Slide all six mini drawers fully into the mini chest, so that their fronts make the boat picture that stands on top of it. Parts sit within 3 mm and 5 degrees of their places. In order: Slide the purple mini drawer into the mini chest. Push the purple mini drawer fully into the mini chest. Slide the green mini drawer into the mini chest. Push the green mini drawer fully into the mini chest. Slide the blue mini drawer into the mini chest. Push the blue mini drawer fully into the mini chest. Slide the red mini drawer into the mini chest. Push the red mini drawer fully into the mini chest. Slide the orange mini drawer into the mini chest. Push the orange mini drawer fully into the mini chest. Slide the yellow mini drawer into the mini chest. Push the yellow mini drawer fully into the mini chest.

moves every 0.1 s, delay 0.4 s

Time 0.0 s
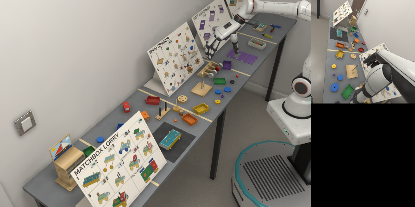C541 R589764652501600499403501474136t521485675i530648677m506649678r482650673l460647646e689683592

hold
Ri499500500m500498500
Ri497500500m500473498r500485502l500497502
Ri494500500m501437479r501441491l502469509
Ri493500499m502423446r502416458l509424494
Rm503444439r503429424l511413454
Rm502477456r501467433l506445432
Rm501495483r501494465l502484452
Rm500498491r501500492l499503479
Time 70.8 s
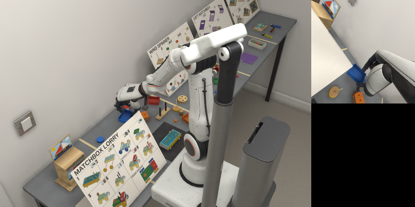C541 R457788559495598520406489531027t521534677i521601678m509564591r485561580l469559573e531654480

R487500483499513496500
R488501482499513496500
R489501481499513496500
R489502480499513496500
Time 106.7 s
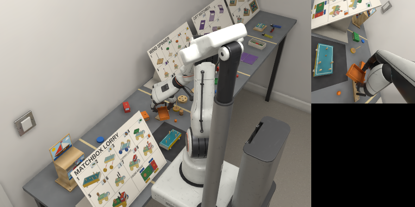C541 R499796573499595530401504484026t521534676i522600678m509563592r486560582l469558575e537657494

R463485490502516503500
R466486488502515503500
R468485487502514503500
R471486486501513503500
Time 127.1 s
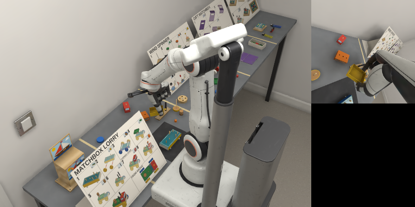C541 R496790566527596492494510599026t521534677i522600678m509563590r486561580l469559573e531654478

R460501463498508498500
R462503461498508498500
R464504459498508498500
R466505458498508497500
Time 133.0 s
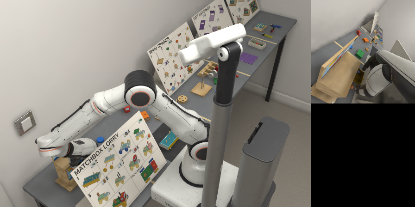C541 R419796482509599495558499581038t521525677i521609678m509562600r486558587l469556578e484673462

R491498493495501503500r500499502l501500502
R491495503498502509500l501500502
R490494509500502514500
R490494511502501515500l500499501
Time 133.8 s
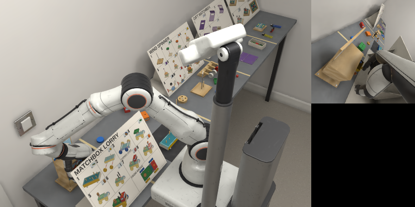C541 R414796474507598482559510580039t521525677i521609678m509562605r486557594l470556584e481675462

R500496505498500508500
R501497503499500504500
R501498501500500502500
Ri501499500
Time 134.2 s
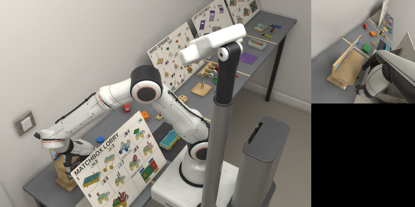C541 R410794477488598483556521580039t521525677i521609678m509562605r486557594l469555584e489669464

hold
hold
R504498500498499498500
R508495500496499495500
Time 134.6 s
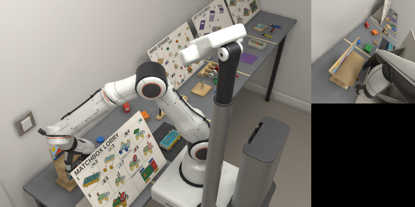C541 R410794478482597482555525579039t521525677i521609678m509562605r486557594l469555584e493666465

R511491502496499494500
R511487506496498495500
R508480510496498495500
R505472512496498495500
R501464510497498496500
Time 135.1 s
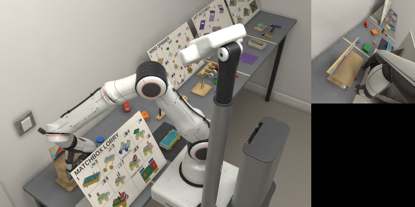C541 R412792478487597478556526579039t521525677i522609678m509562605r486557594l469555584e493666465

R498459506497498497500
R499458499498498498500
R502462492499499498500
R505467485
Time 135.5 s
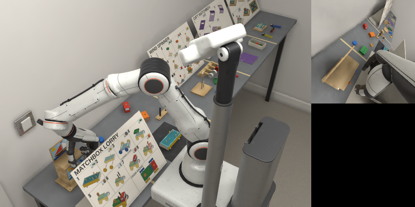C541 R415782482494596473555526579039t521525677i522609678m509562605r486557594l469555584e496664468

R508473481
R510481482500500498500
R510486484
R509490488499500499500
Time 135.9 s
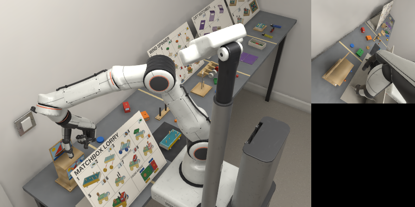C541 R414765480497595470555526580039t521525677i522608678m509562605r486557594l469555584e500662468

R508493491
R504496496
hold
R501500500
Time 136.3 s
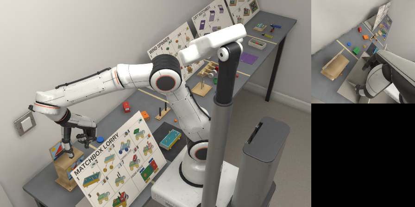C541 R418758473499596471555525580039t521525677i522608678m509562605r486557594l469555584e504660466

hold
hold
hold
hold
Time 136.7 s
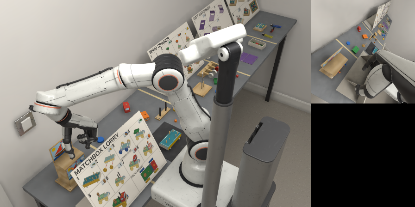C541 R419756471499595470555526579039t521525677i522608678m509562605r486557594l469555584e506659466

hold
hold
hold
hold
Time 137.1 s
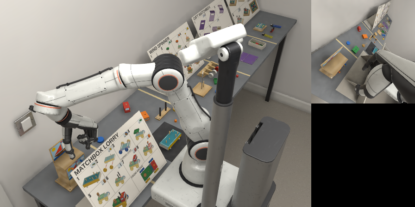C541 R419756471499595470555526579039t521525677i522608678m509562605r486557594l469555584e506659466

hold
hold
hold
hold
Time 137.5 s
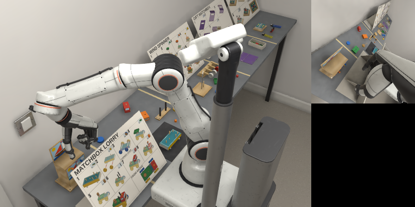C541 R419756471499595470555526579039t521525677i522608678m509562605r486557594l469555584e506659466

done
